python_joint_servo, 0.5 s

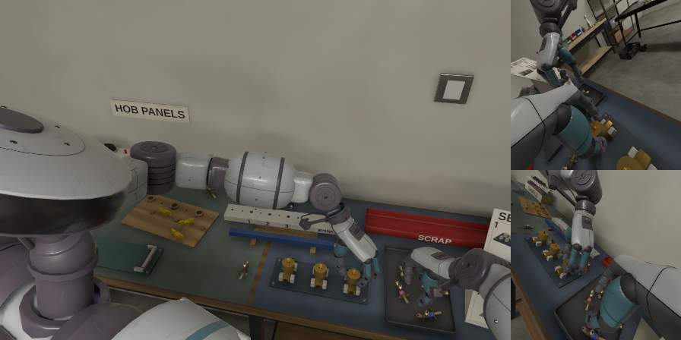R joints 111 66 -118 100 113 -26 -30, 689 -323 98, 3 12 -99, 70 70 11, 28, tips 21 24 153, 22 91 155, 9 54 93. L joints 89 18 -90 81 95 -51 -36, 681 -167 57, 0 1 -100, 3 100 1, 32, tips 25 -32 153, 34 -86 155, 8 -84 154. Torso joints 524. Base. Camera -62 -386 954, 66 47 -59, 56 -83 -3
right.servo_j([1.936, 1.158, -2.064, 1.738, 1.980, -0.457, -0.523])
right.gripper.move(0.028)
right.move_thumb(0.021, 0.024, 0.153)
right.move_index(0.022, 0.091, 0.155)
right.move_middle(0.009, 0.054, 0.093)
left.servo_j([1.555, 0.315, -1.567, 1.419, 1.659, -0.888, -0.631])
left.gripper.move(0.032)
left.move_thumb(0.025, -0.032, 0.153)
left.move_index(0.034, -0.086, 0.155)
left.move_middle(0.008, -0.084, 0.154)
torso.move(0.524)
base.move(0.000, 0.000, 0.000)

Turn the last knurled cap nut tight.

right.servo_j([1.938, 1.158, -2.064, 1.739, 1.979, -0.457, -0.521])
right.gripper.move(0.027)
right.move_thumb(0.021, 0.025, 0.153)
right.move_middle(0.009, 0.055, 0.093)
left.servo_j([1.553, 0.366, -1.597, 1.596, 1.160, -0.811, 0.185])
left.gripper.move(0.038)
left.move_thumb(0.022, -0.029, 0.153)
left.move_index(0.034, -0.087, 0.155)
left.move_middle(0.009, -0.087, 0.154)
